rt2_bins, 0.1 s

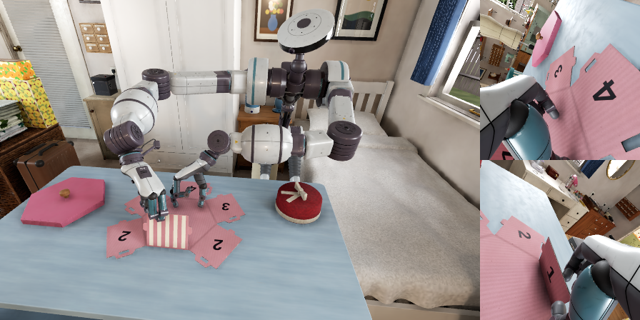R 848 -469 936, 18 -3 -98, 66 75 10, 22, tips 24 28 133, 25 86 135, 8 55 93. L 702 -406 869, 48 6 -88, -18 98 -3, 45, tips 15 -14 152, 21 -104 153, 8 -54 93. Camera 1352 -170 1461, -85 -6 -52, -9 100 2

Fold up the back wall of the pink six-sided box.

0 124 126 122 123 128 142 206 128 128 128 128 129 128 128 128 128 128 128 128 128 128 128 192 128 128 128 128 128 128 128 128 128
